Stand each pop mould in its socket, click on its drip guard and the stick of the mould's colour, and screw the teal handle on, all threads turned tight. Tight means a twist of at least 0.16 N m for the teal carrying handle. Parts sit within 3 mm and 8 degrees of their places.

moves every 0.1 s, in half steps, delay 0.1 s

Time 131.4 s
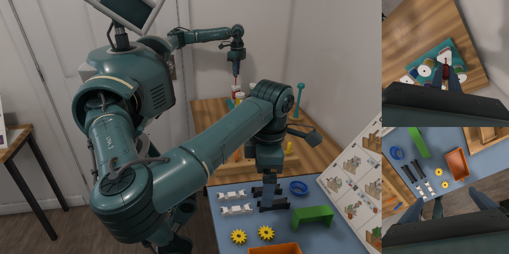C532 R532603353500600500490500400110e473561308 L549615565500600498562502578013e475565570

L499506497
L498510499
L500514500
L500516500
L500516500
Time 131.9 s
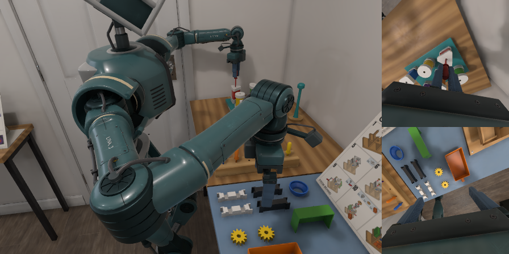C532 R532603353500600500490500400110e473561308 L549618565500600497562502578013e474566570

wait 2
L500500500
hold
L500504500
L500520500
L500536500
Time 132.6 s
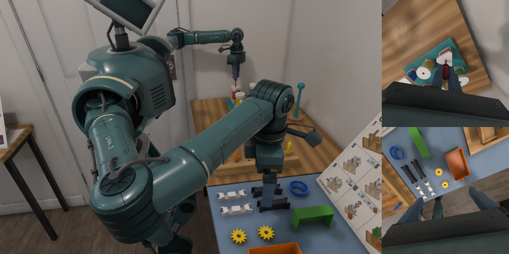C532 R532603353500600500490500400110e473561308 L549619565500600497562502578013e474566570

L500542500
L500542500
L500536500
L500526500
L498524499
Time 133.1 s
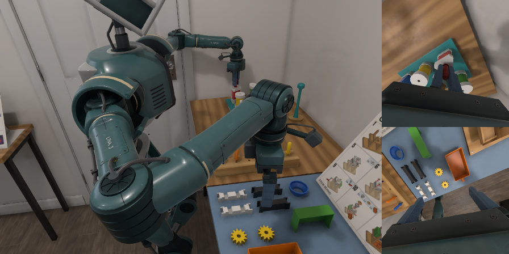C532 R532603353500600500490500400110e473561308 L549629565500600497562502578013e475567570

L499528502
L497528501499500502500
L497524501
L497508501
L497494501
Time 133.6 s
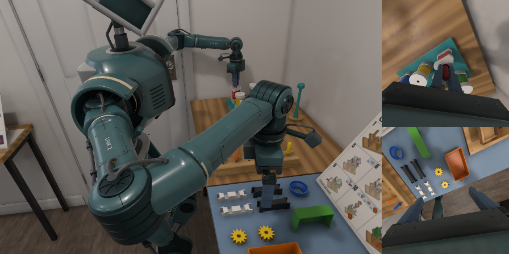C532 R532603353500600500490500400110e473561308 L549630565502600497562501578013e474567570

L498488499499500502500
L500484500
L500488500
hold
hold
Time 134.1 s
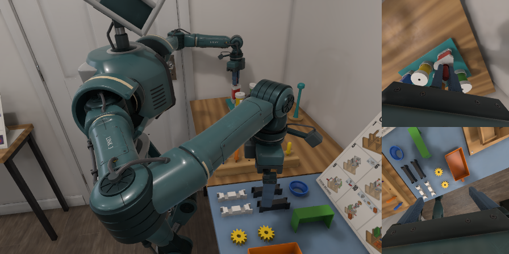C532 R532603353500600500490500400110e473561308 L549628565501600497562502578013e474567570

hold
L498506499
L498514499
L500512500
L500506500499500502515
hold
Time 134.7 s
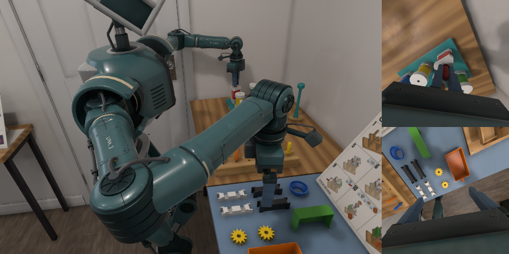C532 R532603353500600500490500400110e473561308 L549629565501600497562502578013e474567570

hold
hold
L500472500
L499444496500500500505
L496436475
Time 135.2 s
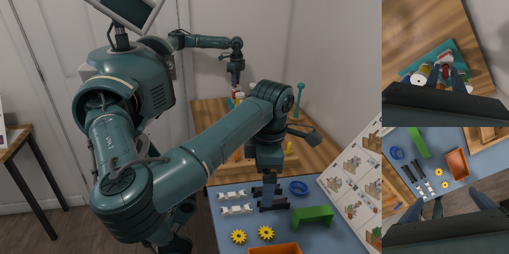C532 R532603353500600500490500400110e473561308 L549627565500600497562502578028e474567570

L492446451500502500500
L489470422
L485496404502502501500
L482508394502504501500
Re499500502 L483508392e524498493
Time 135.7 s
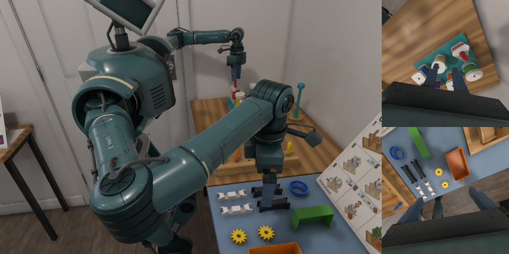C532 R532603353500600500490500400110e473561308 L547617548501600498563501578033e475566570

L483508392498502499500e533500491
L484506395498504499500e540502489
L484508397e549504481
L484506395500502500500
L483506392500502500500
